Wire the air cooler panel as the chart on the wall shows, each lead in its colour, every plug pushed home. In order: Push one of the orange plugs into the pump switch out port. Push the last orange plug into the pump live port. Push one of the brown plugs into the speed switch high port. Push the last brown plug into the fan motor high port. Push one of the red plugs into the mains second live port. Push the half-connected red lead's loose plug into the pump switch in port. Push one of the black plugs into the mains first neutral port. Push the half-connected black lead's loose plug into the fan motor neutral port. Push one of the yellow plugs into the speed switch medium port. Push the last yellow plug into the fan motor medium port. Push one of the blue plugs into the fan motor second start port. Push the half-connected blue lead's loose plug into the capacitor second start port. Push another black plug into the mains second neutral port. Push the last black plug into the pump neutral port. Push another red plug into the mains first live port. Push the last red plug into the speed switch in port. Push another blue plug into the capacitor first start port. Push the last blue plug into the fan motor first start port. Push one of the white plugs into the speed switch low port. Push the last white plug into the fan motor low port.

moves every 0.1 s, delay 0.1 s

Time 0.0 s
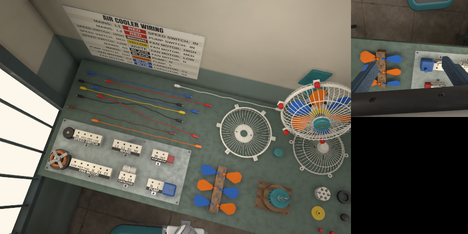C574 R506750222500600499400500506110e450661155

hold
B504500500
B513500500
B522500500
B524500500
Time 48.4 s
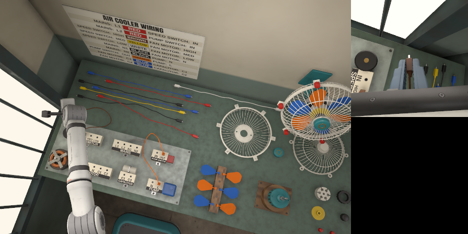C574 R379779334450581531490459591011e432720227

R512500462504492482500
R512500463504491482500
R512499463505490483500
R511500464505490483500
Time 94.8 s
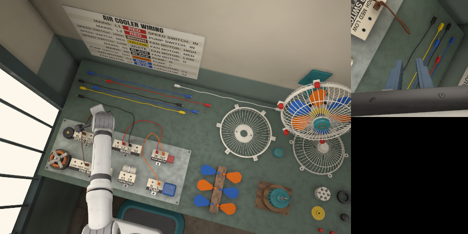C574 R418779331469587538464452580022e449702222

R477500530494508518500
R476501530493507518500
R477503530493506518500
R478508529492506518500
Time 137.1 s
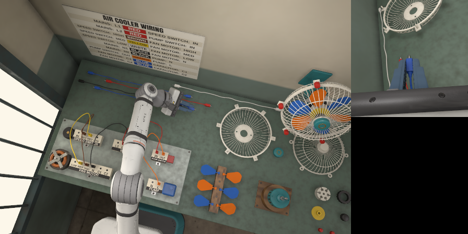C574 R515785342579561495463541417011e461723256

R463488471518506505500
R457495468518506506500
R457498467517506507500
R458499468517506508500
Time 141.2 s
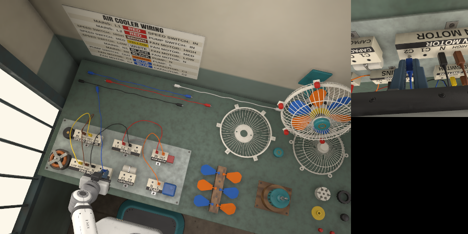C574 R423802274512585551403500523011e458696182

R500505502
R500509500
R500512500
R501514500
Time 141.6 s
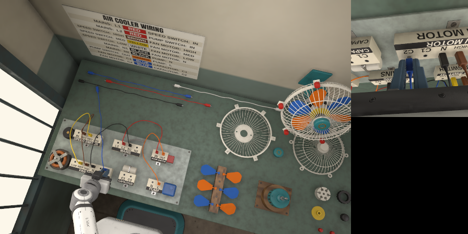C574 R423803275512585552403500523011e456696184

R501513500
hold
hold
R500505500
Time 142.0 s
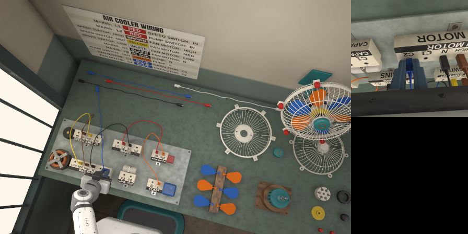C574 R423804275513584553403500523011e456696185

R500501500
R500499500
R500498500
hold
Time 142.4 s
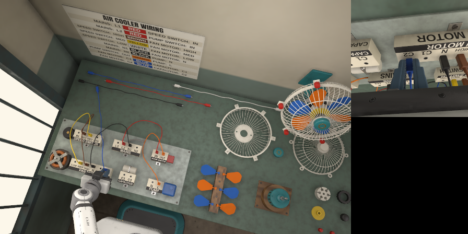C574 R423804275512585552403500523011e456696185

hold
R500498499500500500510
R500498499500500500507
hold
hold
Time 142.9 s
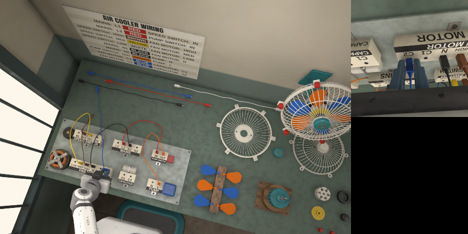C574 R423804275512585551403500523018e456696184

R500498499500500500512
R498486493
R497473486500501501500
R496467486501503505500
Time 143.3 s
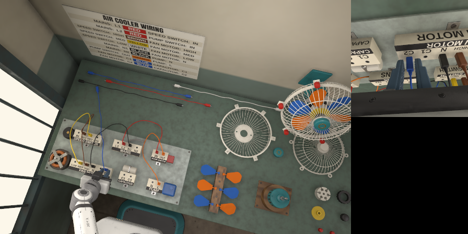C574 R423802274512585551403500523021e458696182

R497469491501506510500
R495472503501509513500
R494474512501511515500
R493476517501512516500
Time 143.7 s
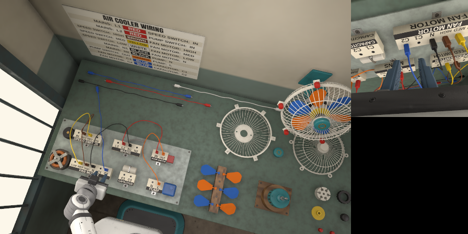C574 R422789270506585552405489530030e465698172

R495477517501512516500
R498482514500512515500
R501489512499512515500
R503495510497512515500
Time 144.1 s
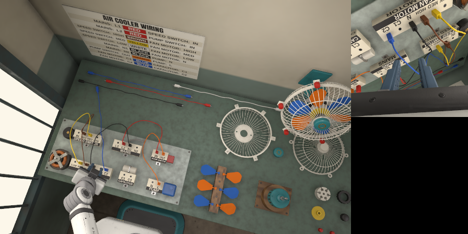C574 R419780277496585552417469546030e464698170

R504497510497513514500
R501499517496513514500
R498500524496513514500
R497501530496512514500
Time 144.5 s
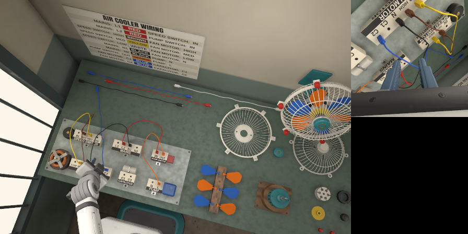C574 R420779281488586549434456561030e461697172

R496500530497512514500
R496500530497512515500
R496500531497512515500
R497500532497512515500
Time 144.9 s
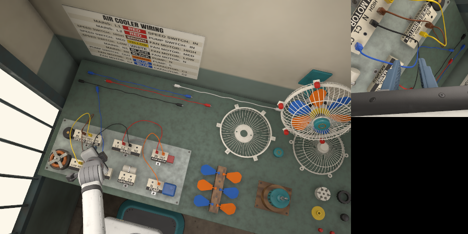C574 R418779293479586547456449573030e456696183

R496500531498512515500
R496500531499512515500
R496500532499512516500
R496500533499512516500
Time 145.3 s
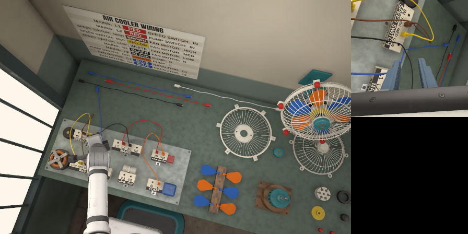C574 R416779306469582548480445581030e453696194

R496500533499512515500
R496499533499512515500
R496499534499512515500
R496500535499512516500
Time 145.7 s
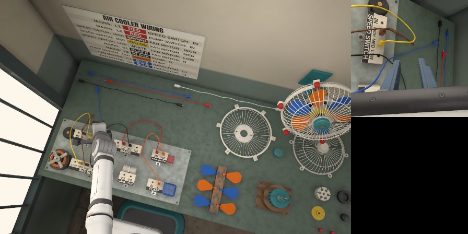C574 R414779320460575552506445584030e451698205

R495500534499512516500
R495500535500512516500
R495499535500512515500
R496500536500512515500
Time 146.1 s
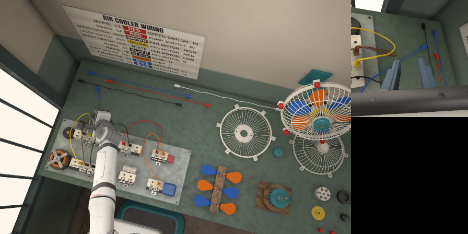C574 R412779332455568557529451582030e450700216

R496501536500512515500
R496505535499513515500
R495510534498513515500
R495517530497513515500
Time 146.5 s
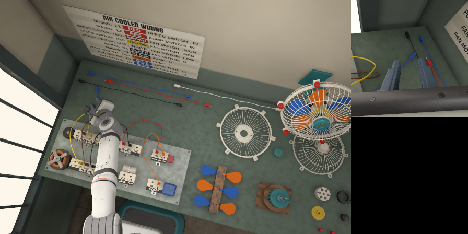C574 R410780348452558566555462574030e449705228

R496524526495512514500
R497529522494512513500
R498531519494513513500
R497533516493513513500
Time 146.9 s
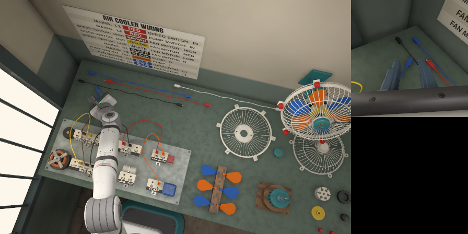C574 R408789360453553570573480565030e447711239

R496533513493513512500
R496531511495509508500
R496525507497506505500
R498514504
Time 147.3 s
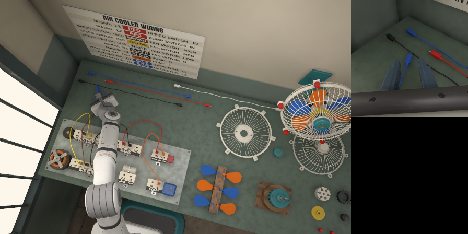C574 R407802365457553573585497553030e445717248

hold
hold
hold
R500500500502495494490
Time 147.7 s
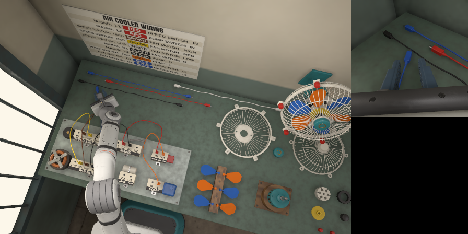C574 R406806366457553573586500551030e444719250

R499500501505490488500
R499500501506487485500
R499500501506487485500
R500500501506488485500
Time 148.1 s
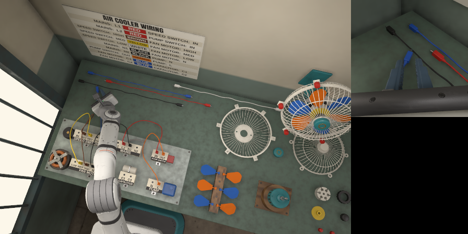C574 R406806367456555571577483561020e444719251

R500500501506488485500
R500500500506487485500
R500500500506487485500
R499500501506488485500
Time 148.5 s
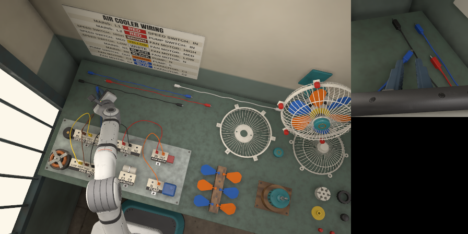C574 R406806367455558568560463571020e444720251

R499500501506488485500
R499500501506488485500
R500501501506487485500
R499500501506487486500
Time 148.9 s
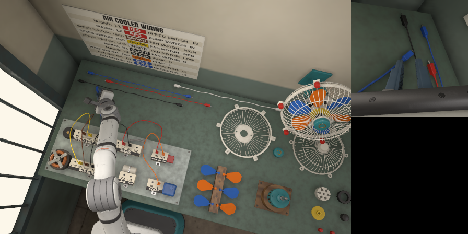C574 R405806368456561566537446575020e444720252

R499500500506487486500
R499500500506488485500
R499500500506488485500
R500500501506487485500
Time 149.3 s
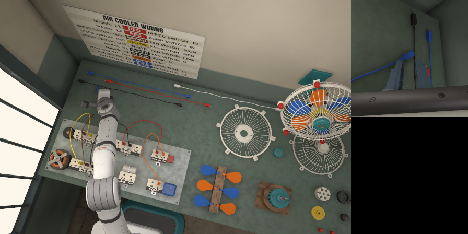C574 R405807368458565564511434574020e444721252

R500500501506487485500
R500500501506487485500
R499500501506488486500
R499499501506488486500
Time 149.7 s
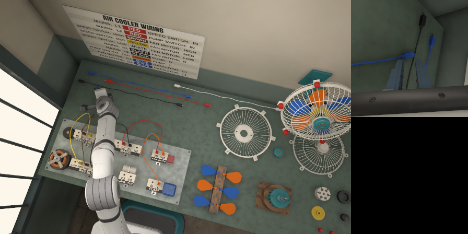C574 R405807368460567562487429569020e443721253

R499500501506487485500
R499500500505487485500
R499500500505487485500
R499500501505487485500
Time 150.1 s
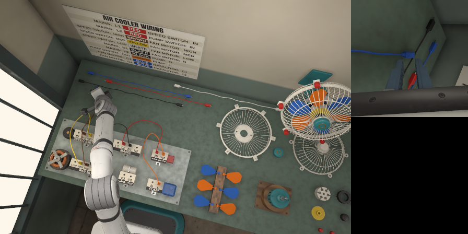C574 R405807369463570561460429558020e442721253

R500500501506487485500
R500500501506487486500
R500500500505488486500
R499500500505488485500
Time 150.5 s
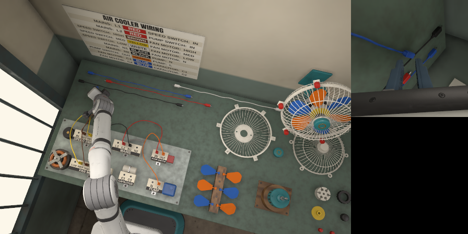C574 R405807369466573560434436540020e441722253

R499500501505487485500
R499500501505487485500
R500500501505487485500
R499501500505487485500
